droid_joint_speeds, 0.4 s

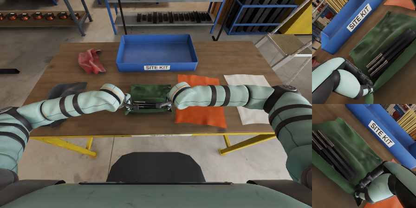R joints 60 42 -73 121 68 -101 122, 391 -60 43, -17 6 -98, 98 4 -17, 0, tips 13 32 105, 18 42 105, 2 39 104. L joints 45 49 -59 129 68 -109 115, 379 128 51, -16 -4 -99, -99 0 16, 0, tips 13 -32 104, 18 -40 105, 4 -38 104. Torso joints 302. Base. Head 0 55. Camera 99 0 556, 52 0 -86, 0 -100 0

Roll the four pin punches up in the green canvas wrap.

[0.08, -0.01, 0.07, -0.21, 0.28, 0.11, -0.25, 1.00, 0.000, 0.000, 0.000, 0.000, 0.000, 0.000, 0.000, 0.000, 0.000, 0.14, -0.03, 0.07, -0.27, 0.34, 0.06, -0.19, 1.00, 0.000, 0.000, 0.000, 0.000, 0.000, 0.000, 0.000, 0.000, 0.000, 0.000, 0.000, 0.000, 0.000, 0.00, 0.00]
